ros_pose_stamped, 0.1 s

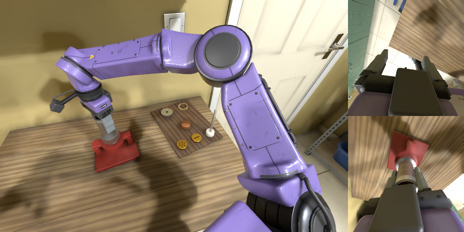R 545 -60 155, 0 0 -100, -95 -30 0, 45. L 438 390 216, 0 0 -100, 0 -100 0, 94. Base. Head -35 44. Camera 117 -47 542, 59 -41 -69, -57 -82 0
right_pose: {position: {x: 0.5454, y: -0.0596, z: 0.1545}, orientation: {x: 0.807, y: -0.590, z: 0.001, w: 0.001}}
right_gripper: {position: 0.0453}
left_pose: {position: {x: 0.4384, y: 0.3901, z: 0.2165}, orientation: {x: -1.000, y: 0.000, z: 0.000, w: 0.000}}
left_gripper: {position: 0.0940}
base: {forward: 0.0000, left: 0.0000, turn_left: 0.000}
head: {pan: -0.605, tilt: 0.768}

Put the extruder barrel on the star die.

right_pose: {position: {x: 0.5449, y: -0.0589, z: 0.1536}, orientation: {x: 0.560, y: -0.828, z: 0.001, w: 0.001}}
right_gripper: {position: 0.0353}
left_pose: {position: {x: 0.4388, y: 0.3900, z: 0.2162}, orientation: {x: -1.000, y: 0.001, z: 0.000, w: 0.000}}
